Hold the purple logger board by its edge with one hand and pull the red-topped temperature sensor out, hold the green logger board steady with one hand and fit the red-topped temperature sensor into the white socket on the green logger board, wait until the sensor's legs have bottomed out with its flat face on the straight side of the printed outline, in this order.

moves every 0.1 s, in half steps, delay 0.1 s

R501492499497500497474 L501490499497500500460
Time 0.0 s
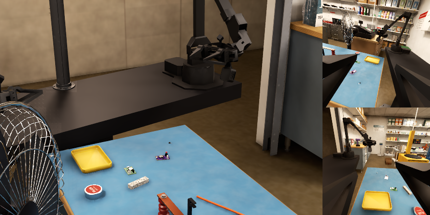C523 R418620555589508544544468416066 L530616623420508441442510580066

R513494499499502499500 L498492491492504494460
R531500501499502501500 L492498480485508487460
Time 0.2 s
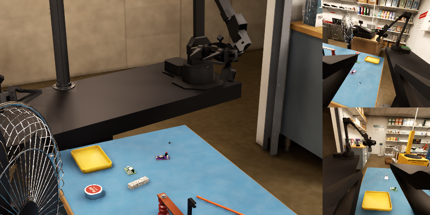C523 R418620555589508544544468416040 L530617623420508441442511581033

R552506504498504507500 L487504466477514478481
R568512506500504511500 L484510453470520473500
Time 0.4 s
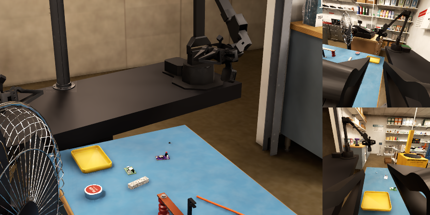C523 R421621555590509543544469416040 L529618621419509443445517581014

R579516506498508513500 L480516445465524467500
R587520506499510514500 L478520441462526464500
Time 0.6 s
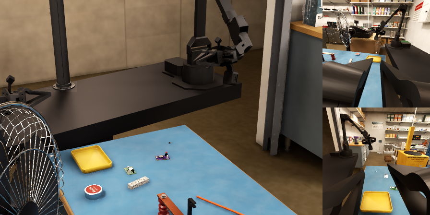C523 R426623556590513542544471415040 L528620617416511447451528583014

R595524508499510514500 L477522437459528459500
R600528508499510517500 L479522433456530456500
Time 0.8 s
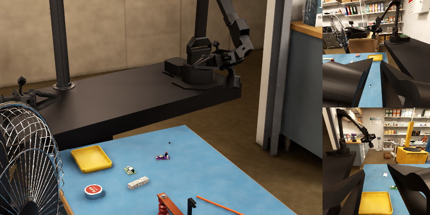C523 R433626557590518540543473414040 L526622613414515452461541582014

R606530509499512520500 L477524428452534451500
R610530510501514521500 L475526425448536450500
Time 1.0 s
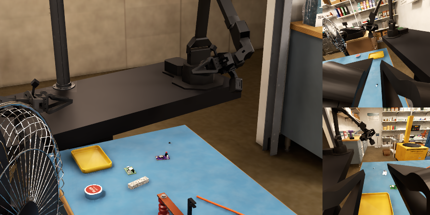C523 R441629558590523537542476413040 L524625608412521457474555580014

R611530512501514521500 L473528424446538447500
R613530513499514523500 L471530424444540445500
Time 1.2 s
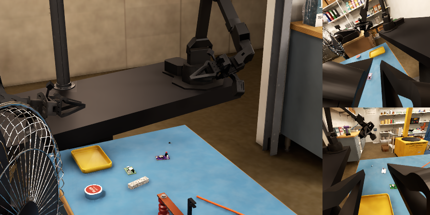C523 R449633559589529534541479411040 L522628602411528463491568573014

R613532513500514524500 L468530424441540442500
R613532513499514525500 L466530425440542441500
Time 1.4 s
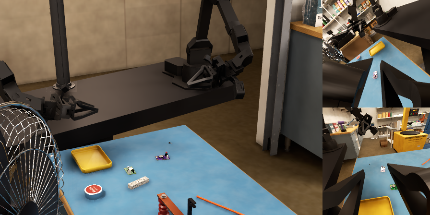C523 R457636560588536531539483409040 L520632597412536468510578562014

R610532513499514525500 L468530427439542439500
R606530511498514524500 L470530429437542438500
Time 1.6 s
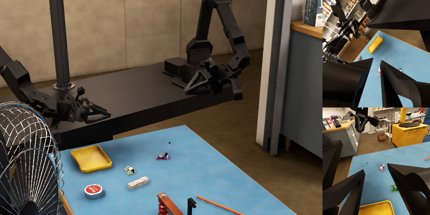C523 R465640561586544527536487408040 L518636592416546472529583547014

R601528513496514525500 L472528431436542437500
R597526514496512525500 L472524434436544437500
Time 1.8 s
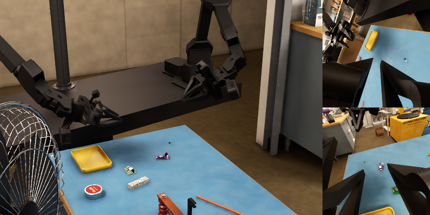C523 R473644562583551524533490406040 L516640587421555473548583529014

R591524514496512525500 L471522437437544438500
R586522513495512524500 L473520441436544439500
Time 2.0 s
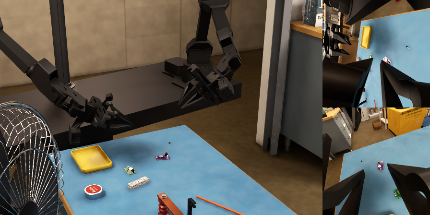C523 R479648563579558521530494405040 L513643582428564473564576509014

R577520513493510522500 L475522447437542441500
R569518513495508521500 L479526457441540442500
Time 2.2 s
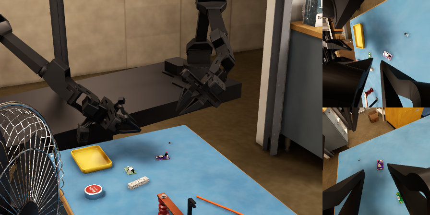C523 R485651564574564518525497403040 L512646579435570470575565488014

R563516510495506521500 L479528462444540443500
R558514507494506520500 L480524464444538445500
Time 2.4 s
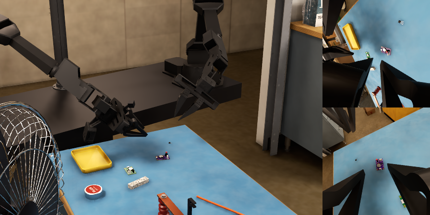C523 R489655564570570516522500402040 L510650576443575466582549471014

R552514506492506521500 L480512467446536447500
R546512506494506520500 L481500471445534450500
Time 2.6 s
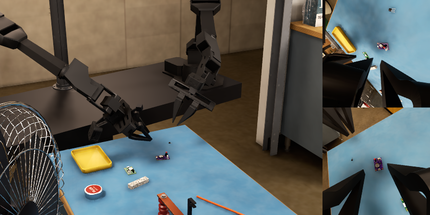C523 R492657564565575514519501402040 L509652574451577460584531456014

R541508509494504517500 L484500477452530457500
R537506507494504511500 L485512481465524467500
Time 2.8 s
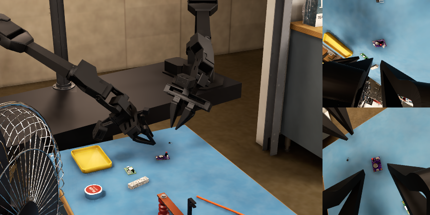C523 R495660565560579512517502401040 L508655572457578455583514445014

R531502507 L487510480475514479500
R528498507 L487504477485506489500
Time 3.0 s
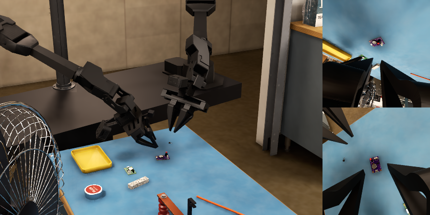C523 R496663565557581510515501401040 L507656570460577451580503440014

R527494505497498494500 L487502480490504495500
R525490504 L488496481
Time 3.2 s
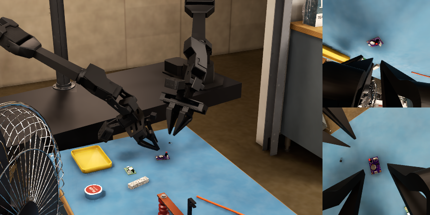C523 R497664565557582509516501401040 L507658570461578451580501440014

R522486504 L489486480
hold
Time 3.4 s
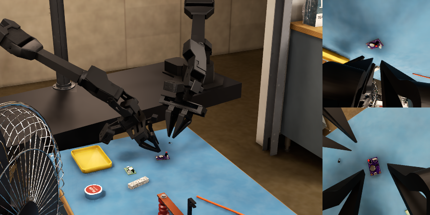C523 R498665565557582509516501401040 L506660569461578451580501439014

L491476484
hold
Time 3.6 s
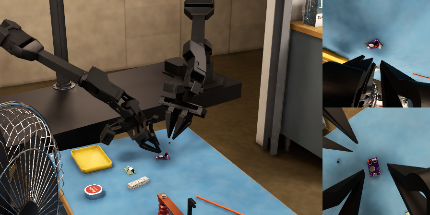C523 R498666565557582509516501401040 L506660569462578450580501439014

L491476487
R518476508 L491482490
R519482512 L489494497496500501500
R522488515498498491500 L489504500
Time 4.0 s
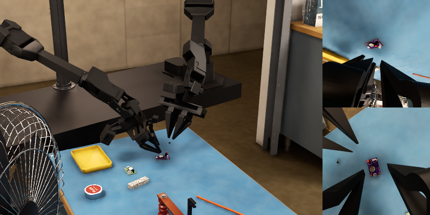C523 R498666565557582509516501401040 L506660569461578450580500439014

R523494519495496491500 L486510502
R522502521495496491500 L484514501
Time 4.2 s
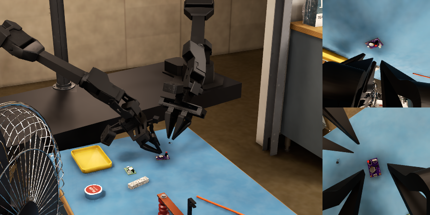C523 R499667566557582509516500401040 L506661569461577450580501440014

R516510518495496494500 L483512496496502501500
R512514513 L482508492493502501500
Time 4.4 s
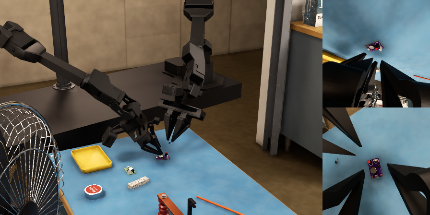C523 R500669567557581509517499401040 L505663569462577450580501440014

R509512510 L482500484
R507510507 L482494481493500501500
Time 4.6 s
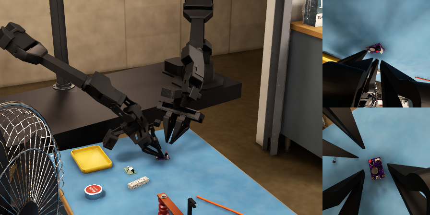C523 R500672568557582508517498402040 L504665569461577449579500439014

R502510509 L485492481
R501506510500498497500 L487484480
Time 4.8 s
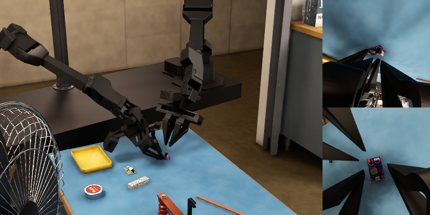C523 R500673568558581508517497402040 L504666569461577450579500439014

hold
hold
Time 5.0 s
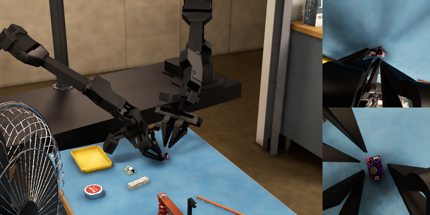C523 R500674568558581508517497402040 L503667568461577449580500439014

hold
R501500510499498499495
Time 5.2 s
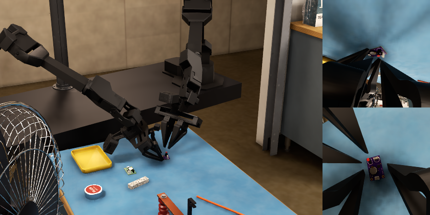C523 R500674568558581508517497402040 L503667568461577449580500440014

hold
R501500513500496500495
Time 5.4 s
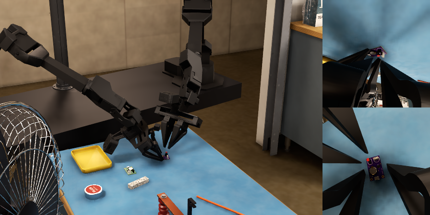C523 R500674567558581508517497402034 L503667568461577449580500440014

hold
R499500514500496500495
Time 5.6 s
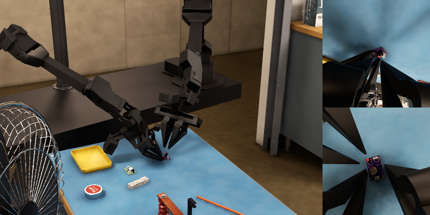C523 R500674567559581508517497402030 L503667568461577449580500440014

hold
R501500516500498500495
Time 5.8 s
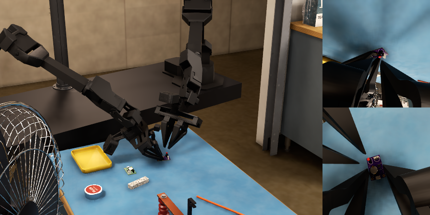C523 R500674567559581508517497402025 L503667568461577449580500440014

hold
R499500517500498500495
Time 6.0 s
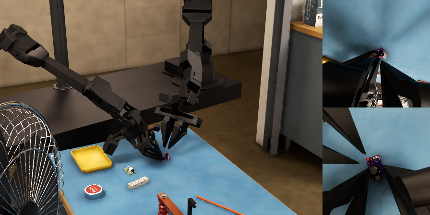C523 R500674567559581508517496402024 L503667568461577449580500440014

hold
hold
R496506517501498501490 L492480483493498501500
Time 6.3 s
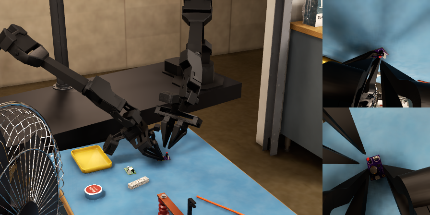C523 R500674567559580507517496402024 L503667568461577449580500440014

R492512518 L492484477493496501500
R489518518 L491486476
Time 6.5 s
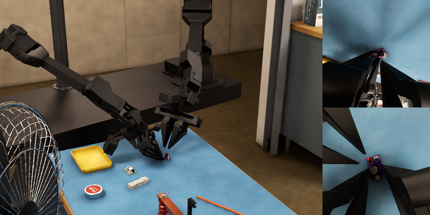C523 R500674567559580507517496402024 L503668568462577449580500440014

R485524519 L490486474493496501500
R484526518 L491484476493496501500
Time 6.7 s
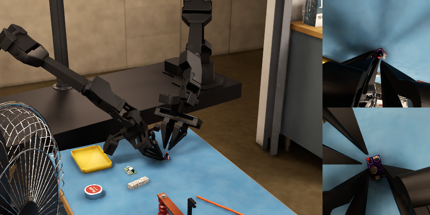C523 R500674567560580507517496402024 L503668567462577448581500441014

L490484477
L491482481
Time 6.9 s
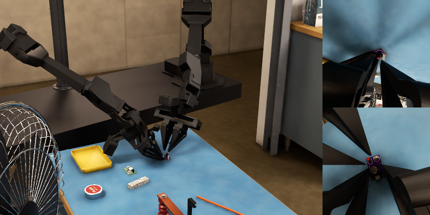C523 R500674567561579507517496401024 L503669566463577448581500442014

L491482484
hold
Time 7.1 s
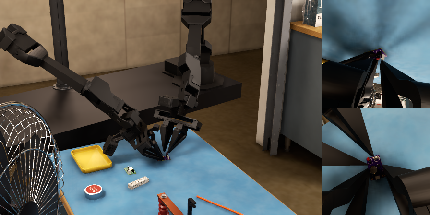C523 R500674567561579507517496401024 L503670566463577448582500442014

L491478487493502501500
hold
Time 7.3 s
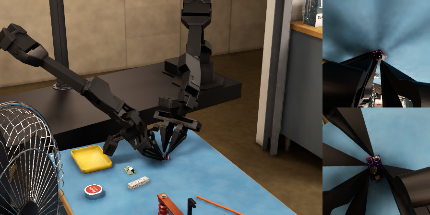C523 R500674567561579507517496401024 L503670566463577448582500442014

hold
L491478487494500500486
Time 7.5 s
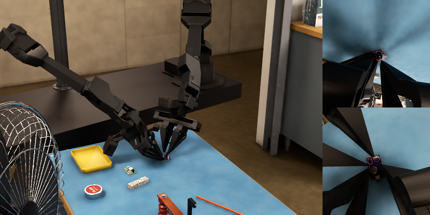C523 R500674567561579507517496401024 L503670566463577447581500442014

hold
hold
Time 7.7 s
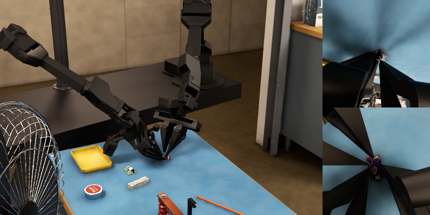C523 R500674567561579507517496401024 L503670566463577447581499442004

hold
hold
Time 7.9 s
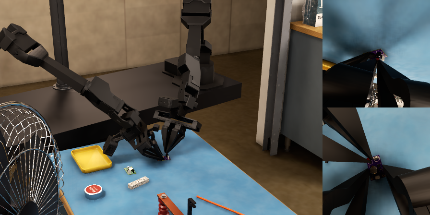C523 R500674567561579507517496401024 L503670566463577447582499442003

hold
L494454481490500501500
L495434477487498504500
L494424476
L495418474484498504500
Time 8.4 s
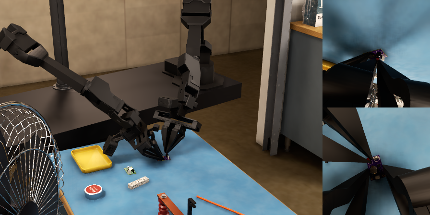C523 R500674567561579507517496401024 L503670566464577448582500442003

L495414474
L495412474
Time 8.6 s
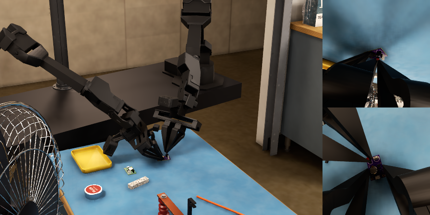C523 R500674567561579507517496401024 L503669565463577447582499442003

L495414477
L495424480
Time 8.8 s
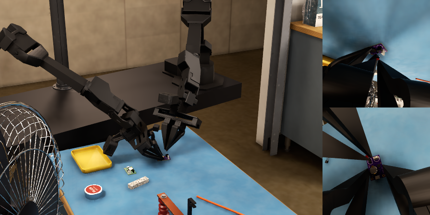C523 R500674567561579507517496401024 L503666565463576446582499443003

L494432481
L492438483
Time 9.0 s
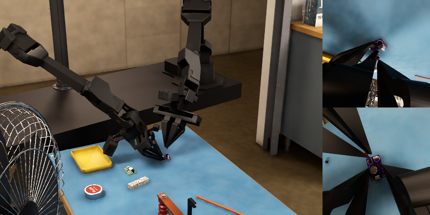C523 R500674567561579507517496401024 L503665565464576446582499443003

L492440483
hold
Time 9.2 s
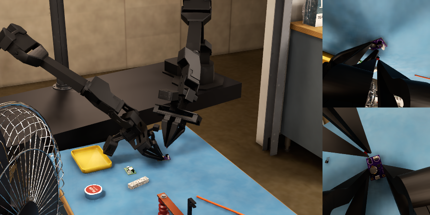C523 R500674567561579507517496401024 L503664565464576446582499443003

hold
hold
R497502511501498501520 L492446488491498502500
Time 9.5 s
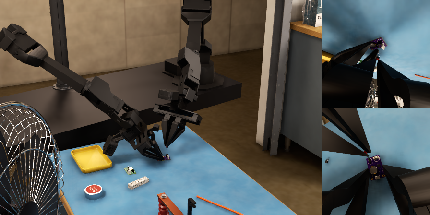C523 R500674567561579507517496401024 L503664565464576446582499443003

R504478504499498496500 L489448491493494501500
R498456480499502493500 L477450483494492503500
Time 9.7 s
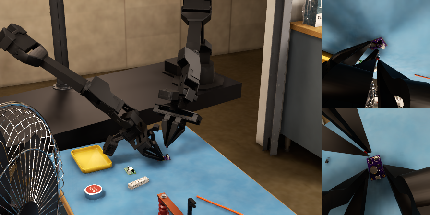C523 R500674569561579508518497402043 L503664565464576446583499444003

R486434464498502491500 L460452469494490503500
R458418443499496490500 L434448446494490503500
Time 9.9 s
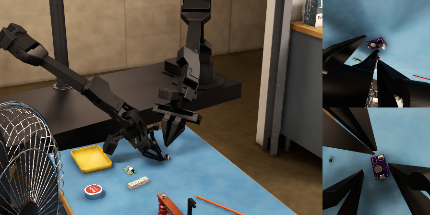C523 R499674569561579508518496402044 L502664565466577446585500447003

R437408422498486486500 L414452430494490503500
R416418403501476483500 L399460419496490501500
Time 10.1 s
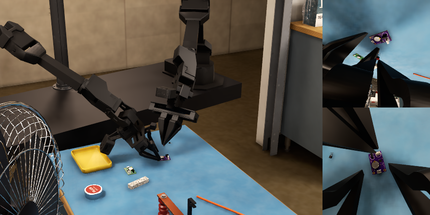C523 R495670565561579509521495402044 L498661561467576444587502451003

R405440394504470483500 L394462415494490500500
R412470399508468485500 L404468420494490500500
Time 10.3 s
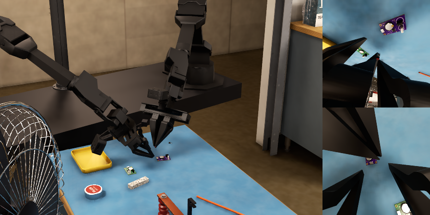C523 R488667558561578514531493405044 L490660555469577444589503454003

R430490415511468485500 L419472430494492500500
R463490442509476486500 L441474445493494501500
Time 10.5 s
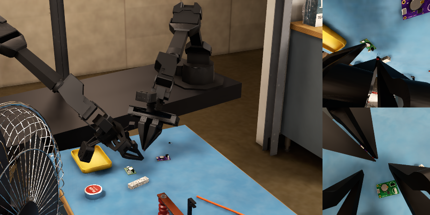C523 R480667550561576521540494409044 L483660550470577443590503457003

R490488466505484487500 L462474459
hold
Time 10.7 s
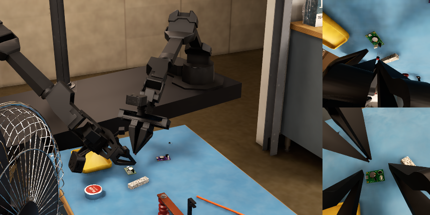C523 R476667545562573527546494411044 L479661546472577443591503458003

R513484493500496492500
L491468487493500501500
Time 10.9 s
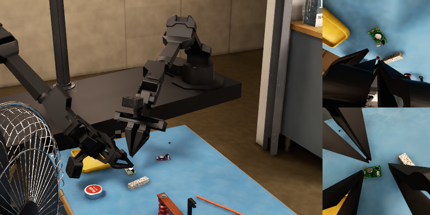C523 R476668545562573530548495412044 L478661545472577443591502459003

hold
L491466490
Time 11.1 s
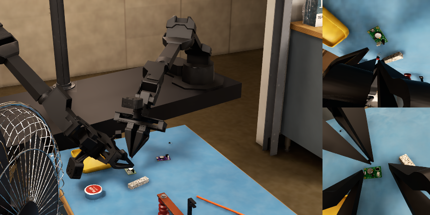C523 R476668545562572530548495413044 L478661545472577443591502459003

L489466491
R513484496497500494500 L491474490491500502500
